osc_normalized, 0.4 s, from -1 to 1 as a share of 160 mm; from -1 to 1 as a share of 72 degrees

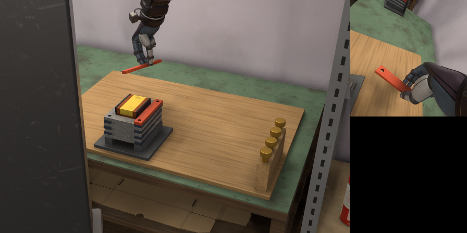R 510 -273 143, -28 -16 -95, 83 45 -32, 14, tips 11 23 105, 20 50 105, 5 50 105, -8 36 47, -19 35 43. Base. Camera -719 -152 700, 85 -14 -51, -16 -99 1

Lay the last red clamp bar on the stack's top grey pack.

[-0.154, 0.095, -0.029, 0.085, -0.106, 0.229, 1.00, 0.000, 0.000, 0.000, 0.000, 0.000, 0.000, 0.000, 0.000, 0.000, 0.000, 0.000, 0.000, 0.000, 0.000, 0.000, 0.000, 0.000, 0.000]
